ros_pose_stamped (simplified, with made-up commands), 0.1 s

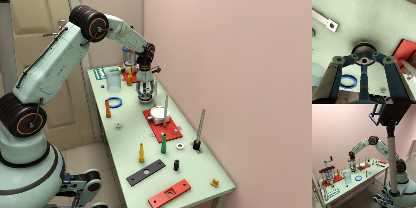R 490 259 47, 1 -1 -100, -24 -97 0, 15, tips 0 -15 146, 14 8 146, -14 8 146. Base. Camera 158 -691 741, 31 73 -60, 93 -36 3
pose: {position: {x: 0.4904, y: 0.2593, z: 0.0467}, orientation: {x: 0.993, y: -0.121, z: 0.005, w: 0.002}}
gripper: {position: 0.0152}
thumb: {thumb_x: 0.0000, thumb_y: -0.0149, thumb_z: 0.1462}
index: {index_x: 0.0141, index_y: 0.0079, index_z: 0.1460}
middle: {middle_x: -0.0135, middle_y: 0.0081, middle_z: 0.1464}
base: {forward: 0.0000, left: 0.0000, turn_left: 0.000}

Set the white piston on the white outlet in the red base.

pose: {position: {x: 0.4514, y: 0.2388, z: 0.0677}, orientation: {x: 0.997, y: -0.078, z: 0.005, w: 0.002}}
gripper: {position: 0.0000}
thumb: {thumb_x: 0.0000, thumb_y: -0.0045, thumb_z: 0.1410}
index: {index_x: -0.0001, index_y: 0.0006, index_z: 0.1388}
middle: {middle_x: 0.0015, middle_y: -0.0009, middle_z: 0.1374}
base: {forward: 0.0001, left: 0.0000, turn_left: 0.000}
